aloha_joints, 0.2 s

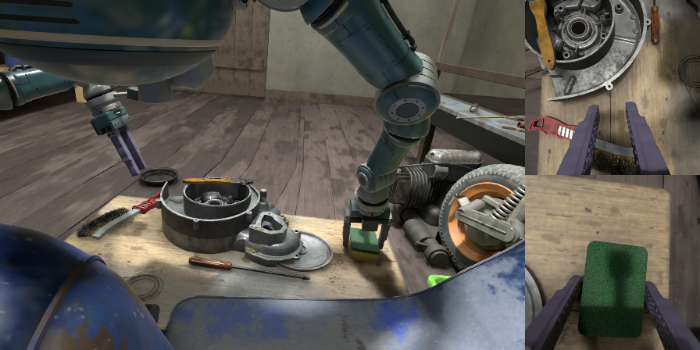R joints 34 52 -89 56 54 -16 -147, 326 -402 112, 37 -9 -92, 0 -99 10, 70. L joints 8 36 -23 110 57 -87 128, 274 139 262, 2 -41 -91, -99 -10 2, 30. Torso joints 25. Camera -401 -242 568, 91 12 -39, 16 -99 6
[0.133, 0.626, -0.398, 1.925, 0.991, -1.513, 2.230, 0.37, 0.588, 0.905, -1.545, 0.975, 0.936, -0.280, -2.565, 0.88, 0.025]

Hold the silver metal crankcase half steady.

[0.196, 0.503, -0.599, 1.896, 0.863, -1.536, 2.163, 0.37, 0.588, 0.904, -1.543, 0.976, 0.932, -0.282, -2.562, 0.38, 0.025]
